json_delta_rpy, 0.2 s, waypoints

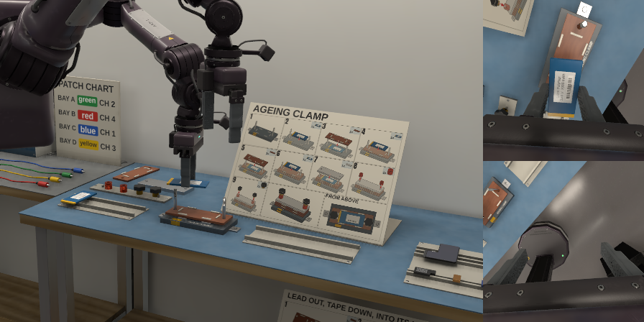R 413 -238 295, 0 0 -100, 0 -100 0, 110. L 462 44 109, 0 0 -100, -58 -82 0, 43. Base. Camera -67 -1270 549, 44 86 -27, 89 -45 4

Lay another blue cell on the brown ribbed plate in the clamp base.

{"right": {"position": {"x": -0.4, "y": -0.2, "z": -0.3}}, "left": {"position": {"x": 19.6, "y": -19.5, "z": -13.7}, "rotation": {"roll": -0.2, "pitch": -0.6, "yaw": -13.0}, "grip": 0.35}, "base": {"forward": -0.3, "left": 0.0, "turn_left": 0.0}}
